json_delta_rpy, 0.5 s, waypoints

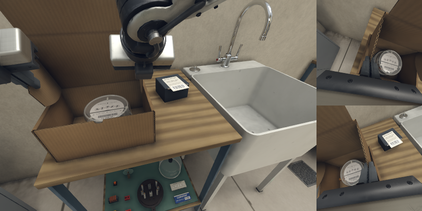R 464 -29 225, 72 2 -69, -1 -100 -4, 2. L 444 216 225, 57 7 -82, 18 -98 4, 2. Base. Camera 125 -15 375, 78 -13 -61, -17 -99 0

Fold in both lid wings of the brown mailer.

{"right": {"position": {"x": -18.1, "y": -4.0, "z": -40.8}, "rotation": {"roll": 0.1, "pitch": -14.2, "yaw": 1.5}, "grip": 0.00}, "left": {"position": {"x": -19.0, "y": 1.7, "z": -42.4}, "rotation": {"roll": 0.8, "pitch": -6.1, "yaw": -1.8}, "grip": 0.00}, "base": {"forward": 0.1, "left": 0.0, "turn_left": 0.0}}
